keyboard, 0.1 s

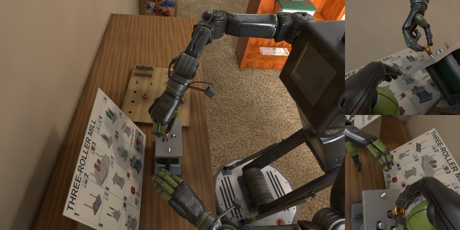R 11 650 509, 0 100 0, -61 0 -79, 15, tips 15 32 124, 23 62 125, 6 62 125, -10 43 56, -22 42 51. L 30 732 357, -54 60 59, 48 80 -36, 96, tips 15 12 123, 21 -106 124, 4 -106 125, -13 -107 122, -28 -104 102. Base. Camera 839, 4 74 67, 100 -5 0

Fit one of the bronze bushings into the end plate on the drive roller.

R> f3 s1 x15
